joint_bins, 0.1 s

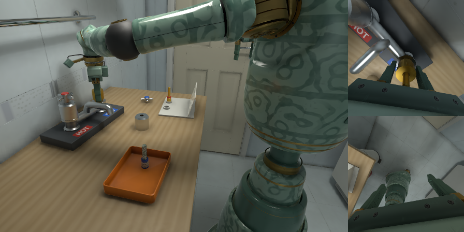R joints 93 54 -88 117 -127 111 -153, 414 -231 203, 0 0 -100, 0 -100 0, 110. L joints 70 54 -68 62 108 -103 110, 528 479 96, 0 0 -100, 95 -31 0, 51. Torso joints 392. Base. Camera -266 698 409, 72 -53 -45, -58 -81 3

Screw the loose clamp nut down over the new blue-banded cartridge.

128 128 128 128 128 128 128 255 130 128 125 128 129 128 169 118 128 128 128 128
